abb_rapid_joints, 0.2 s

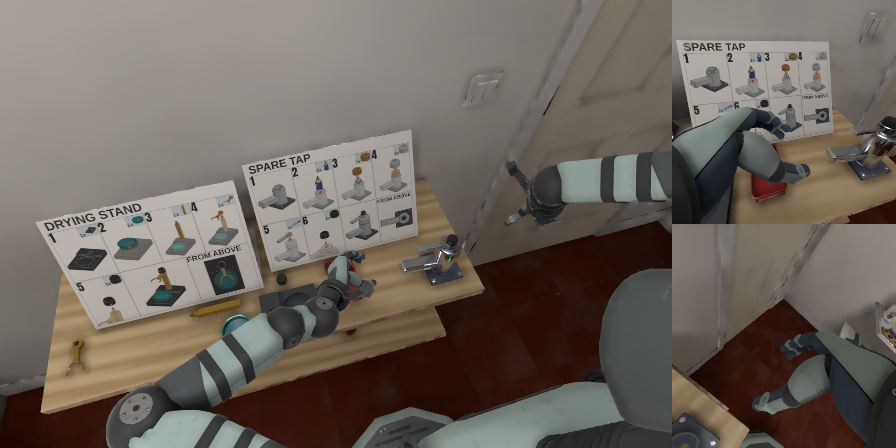R joints 146 21 19 117 55 -11 74, 469 -314 192, 22 19 -96, 2 -98 -19, 70, tips 12 -2 104, 20 80 105, 5 80 105, -9 33 56. L joints 88 60 76 131 19 33 -20, 463 69 164, 10 -75 -65, -99 -13 0, 50, tips 12 -8 105, 20 -71 105, 5 -71 105, -8 -34 55. Torso joints 777. Base. Camera 109 218 909, 55 -13 -83, -28 -96 -3
T_ROB_R: MoveAbsJ [145.8,20.5,19.1,117.1,55.3,-11.3,74.4], vmax, fine, tool0;
T_ROB_R: g_MoveTo 69.9;
T_ROB_R: Set_thumb [12.4,-2.3,104.5];
T_ROB_R: Set_index [20.0,80.5,105.2];
T_ROB_R: Set_middle [5.0,80.0,105.1];
T_ROB_R: Set_ring [-8.8,33.4,55.7];
T_ROB_L: MoveAbsJ [87.9,60.4,75.7,131.5,18.6,33.3,-20.1], vmax, fine, tool0;
T_ROB_L: g_MoveTo 50.0;
T_ROB_L: Set_thumb [12.3,-8.0,104.5];
T_ROB_L: Set_index [20.0,-70.5,105.1];
T_ROB_L: Set_middle [5.2,-70.8,105.3];
T_ROB_L: Set_ring [-8.2,-34.0,55.0];
Set_torso [777.1];
Set_base [0.0,0.0,0.0];

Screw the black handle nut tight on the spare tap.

T_ROB_R: MoveAbsJ [147.1,22.3,17.7,118.2,54.2,-9.2,72.2], vmax, fine, tool0;
T_ROB_R: g_MoveTo 69.5;
T_ROB_R: Set_thumb [12.5,-2.2,104.5];
T_ROB_R: Set_index [20.0,80.7,105.2];
T_ROB_R: Set_middle [4.9,79.5,105.1];
T_ROB_R: Set_ring [-8.8,33.4,54.9];
T_ROB_L: MoveAbsJ [87.8,60.4,75.7,131.4,18.6,33.2,-20.1], vmax, fine, tool0;
T_ROB_L: g_MoveTo 50.7;
T_ROB_L: Set_thumb [12.3,-8.6,104.5];
T_ROB_L: Set_index [19.8,-70.3,105.0];
T_ROB_L: Set_middle [5.2,-71.2,105.3];
T_ROB_L: Set_ring [-8.2,-34.0,55.1];
Set_base [0.1,-0.1,0.0];
